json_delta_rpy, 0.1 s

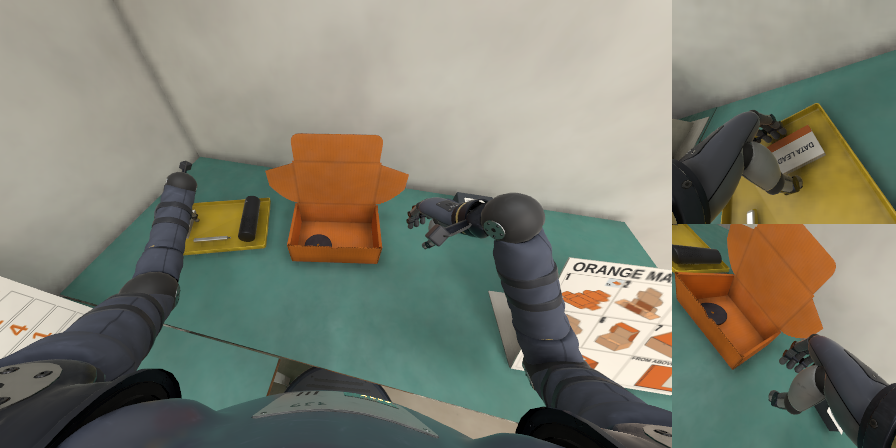R 456 -169 194, 6 3 -100, 91 40 7, 44, tips 15 17 125, 21 76 126, 4 77 125, -12 77 122, -27 79 109. L 575 578 25, 16 4 -99, 24 -97 0, 71, tips 15 -4 124, 21 -90 125, 4 -90 126, -13 -90 121, -28 -92 108. Base. Head 5 52. Camera 126 6 631, 62 5 -78, 8 -100 0

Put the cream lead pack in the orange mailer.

{"left": {"grip": 0.71, "thumb": {"thumb_x": 0.0, "thumb_y": 5.0, "thumb_z": -1.0}, "index": {"index_x": 0.0, "index_y": -1.2, "index_z": -1.0}}}
